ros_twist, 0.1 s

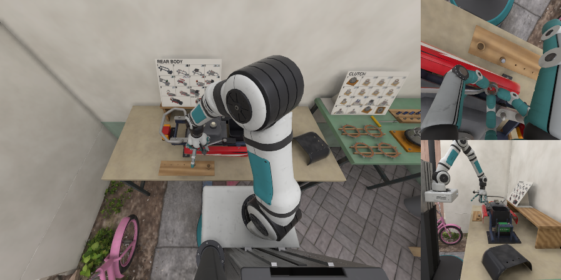R 414 256 187, -2 0 -100, 52 86 -1, 20, tips 0 -19 133, 112 -36 129, 12 15 133, -9 13 132, -57 -19 147. Base. Head 0 57. Camera 12 189 906, 54 0 -84, 0 -100 0

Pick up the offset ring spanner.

twist: {linear: {x: -0.020, y: -0.013, z: -0.002}, angular: {x: -0.08, y: -0.03, z: 0.09}}
gripper: {position: 0.005}
thumb: {thumb_x: 0.000, thumb_y: 0.000, thumb_z: 0.000}
index: {index_x: 0.000, index_y: 0.000, index_z: 0.000}
middle: {middle_x: 0.000, middle_y: 0.000, middle_z: 0.000}
ring: {ring_x: 0.000, ring_y: 0.000, ring_z: 0.000}
little: {little_x: 0.000, little_y: 0.000, little_z: 0.000}
cmd_vel: {linear: {x: 0.000, y: 0.000}, angular: {z: 0.00}}
head: {pan: 0.00, tilt: 0.00}
